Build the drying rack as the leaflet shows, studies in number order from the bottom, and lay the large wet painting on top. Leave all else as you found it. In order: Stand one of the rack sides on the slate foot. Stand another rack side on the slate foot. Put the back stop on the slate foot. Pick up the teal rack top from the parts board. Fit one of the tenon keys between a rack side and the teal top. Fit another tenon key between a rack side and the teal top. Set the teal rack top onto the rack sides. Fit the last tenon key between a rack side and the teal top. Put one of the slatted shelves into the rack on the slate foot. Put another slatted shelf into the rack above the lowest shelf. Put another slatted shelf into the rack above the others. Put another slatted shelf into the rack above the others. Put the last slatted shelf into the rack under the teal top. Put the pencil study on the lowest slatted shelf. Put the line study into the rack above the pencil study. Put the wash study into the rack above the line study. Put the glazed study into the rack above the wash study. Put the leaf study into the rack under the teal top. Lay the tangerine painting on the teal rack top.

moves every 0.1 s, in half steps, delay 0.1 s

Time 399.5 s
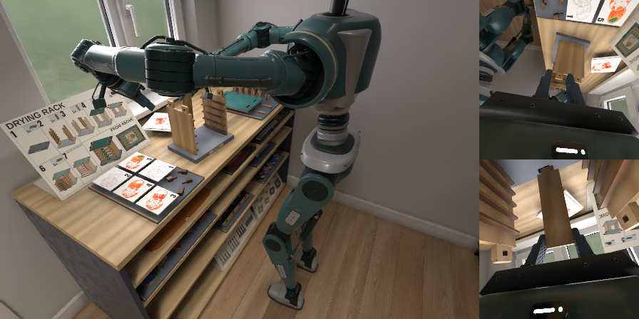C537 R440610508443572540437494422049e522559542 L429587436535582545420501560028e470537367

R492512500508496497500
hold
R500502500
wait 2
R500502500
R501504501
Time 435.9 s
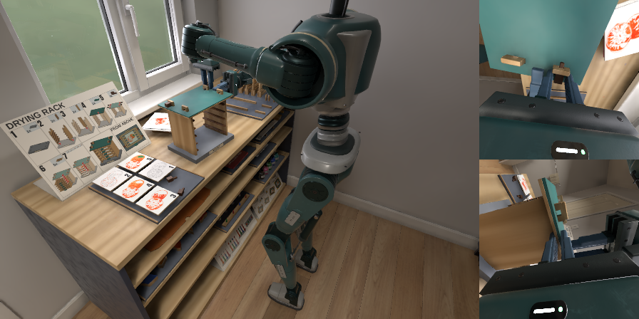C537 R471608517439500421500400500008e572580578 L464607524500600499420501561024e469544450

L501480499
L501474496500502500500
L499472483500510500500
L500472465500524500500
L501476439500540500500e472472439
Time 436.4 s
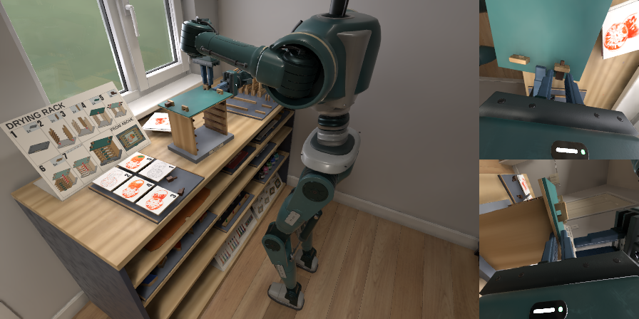C537 R471608517439500421500400500008e572580578 L464603523500600499421501562024e469541448

L500476414500556500500
L499478397500566500500
L500482390500570500500
L497490387500574500500
L495504387500574500500
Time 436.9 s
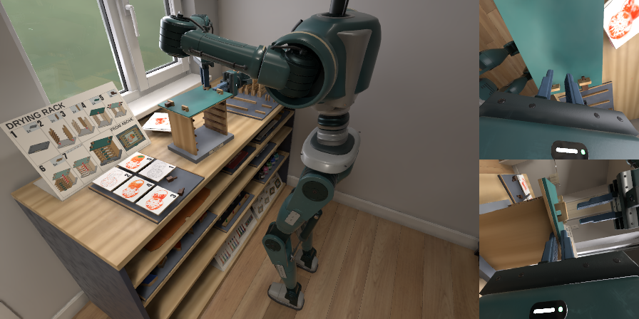C537 R471608517439500421500400500008e572580578 L464596499499600500463500593024e460535425

L492518390501572499500
L489530390501572499500
L488538389501574496500
L489540390501572496500
L488546394503570497500
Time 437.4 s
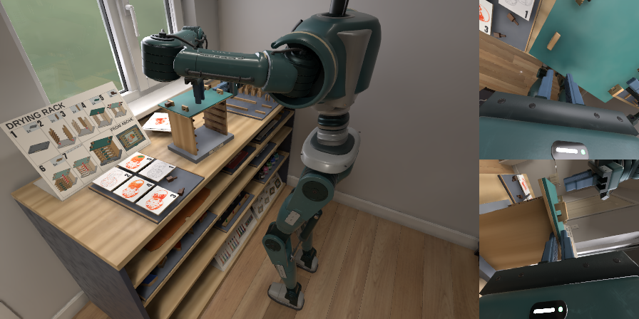C537 R471608517439500421500400500008e572580578 L462601470501600502530498595024e458541394

L484554399501568499500e531528404
L481564405500566500500
L477570415499564501500
L475578418499562501500
L472584421499560501500
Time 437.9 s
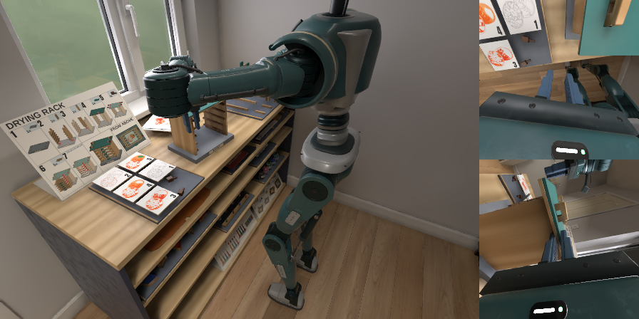C537 R471608517439500421500400500008e572580578 L458614445503600502576496565024e467550369

L474584425500558503500
L474584428500558503500
L475576432499554504500
L477568439499548504500
L482558448500540503500
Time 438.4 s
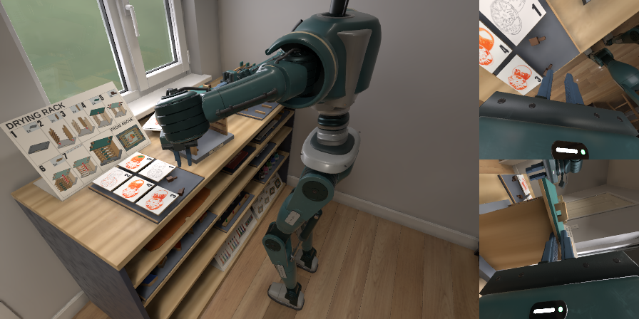C537 R471608517439500421500400500008e572580578 L451638423502600500599498511024e474556358

L487544461501530501500
L490530472501522501500
L494518483500514503500
L497510492499506501500
L497504497500502500500
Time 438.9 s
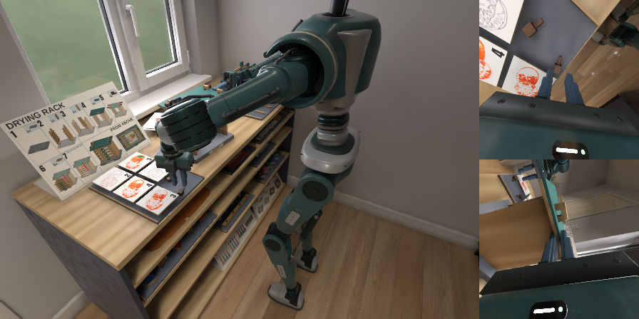C537 R471608517439500421500400500008e572580578 L447649413500600500599500484024e477558355

hold
hold
hold
L500506500
L500514500
L500524500499500499500e488500513
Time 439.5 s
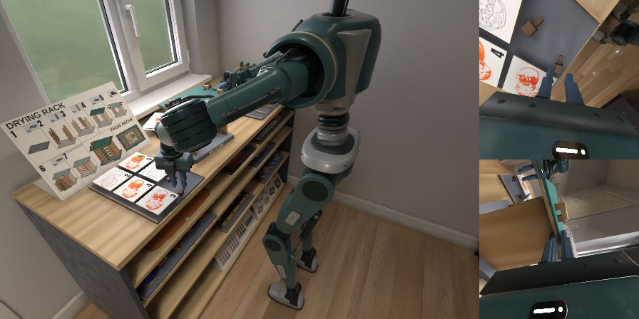C537 R471608517439500421500400500008e572580578 L447650413500600500599500484024e477559355

L500530500
L497530500500498500500
L500530497
L501522499
L500512500
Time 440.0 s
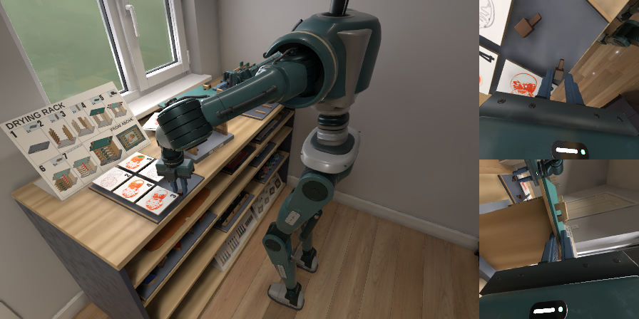C537 R471608517439500421500400500008e572580578 L447658413501600499599499484024e474560358

L500506500
hold
L500500500
hold
L500498500500500500476
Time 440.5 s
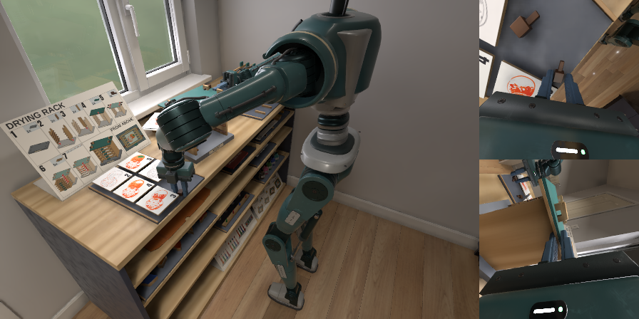C537 R471608517439500421500400500008e572580578 L447659413501600499599499484024e474561359

hold
hold
hold
hold
L500494500
L501486501
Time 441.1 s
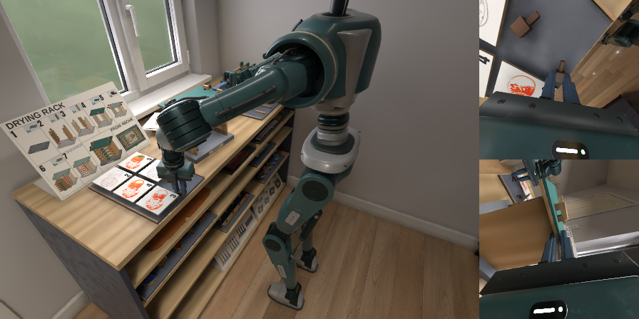C537 R471608517439500421500400500008e572580578 L447659413501600499599499484015e474561359

L499470507500504500500
L497452516500508500500
L494434530500514500500
L494422543500520500500
L493414553500524500500
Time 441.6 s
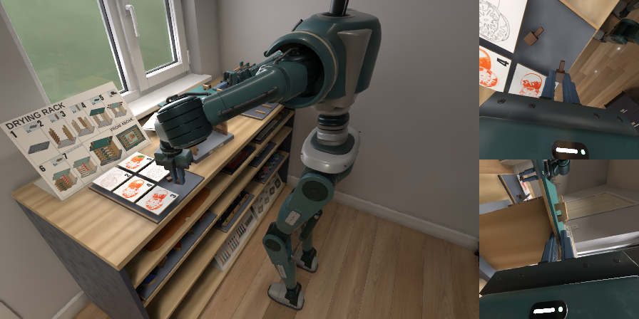C537 R471608517439500421500400500008e572580578 L446649416500600499598499479015e475558357

L490408559499524499500e476474527
L489408563500520500500e476470532
L488406564500516500500e474472538
L490408564500512500500e475468539
L490412564500508500500
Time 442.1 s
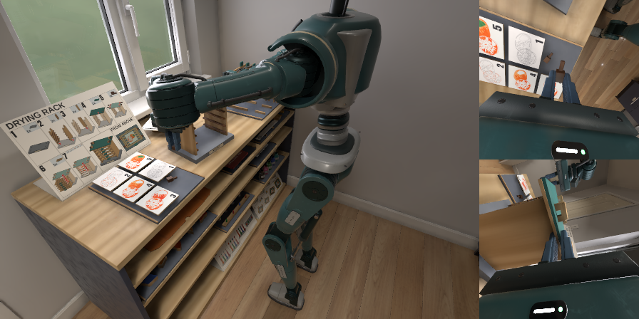C537 R471608517439500421500400499008e572580578 L443622434500600499591499459015e469552364

L491422567500510500500
L492436571500512500500
L496462570500516500500
L498480568500518500500
L500496557500518500500
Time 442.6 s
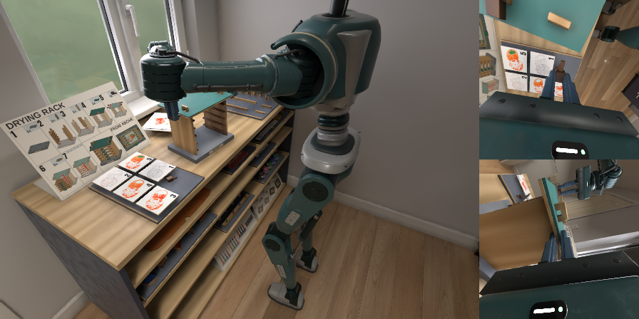C537 R471608517439500421500400500008e572580578 L441605452500600499586499448015e462544379

L499504545503514500500
L499508531503510500500
L499506518500508500500
L500502508
hold
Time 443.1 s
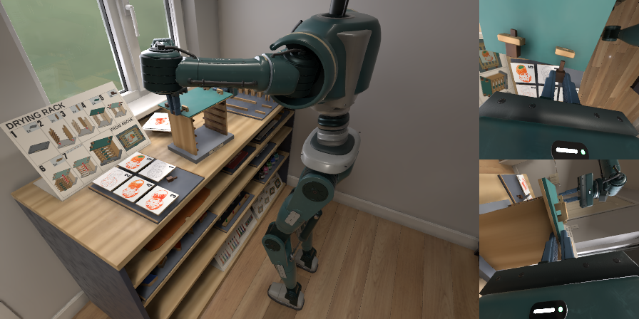C537 R471608517439500421500400500008e572580578 L441606461501600499580499439015e459544389

hold
L500500500
L501502501
L503504503
L504504504
L505504507501502501500
L506504508
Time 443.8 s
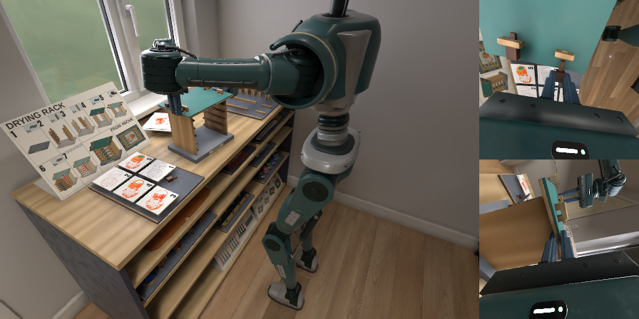C537 R471608517439500421500400500008e572580578 L442607462501600499580499439015e459544390

L508502510
L508502510
L508502510
L508502510
L508502510
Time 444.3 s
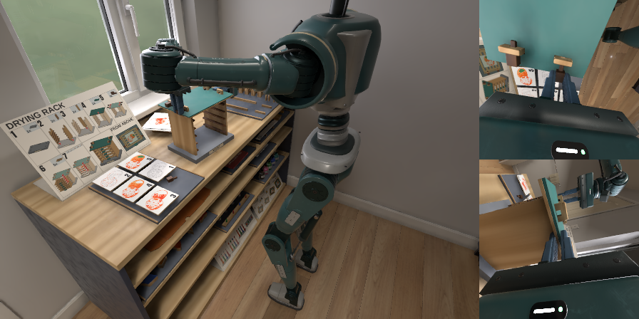C537 R471608517439500421500400500008e572580578 L443607464500600500579500439015e458544391

L509502511
L509502511
L506502508
L504502504
L503502503
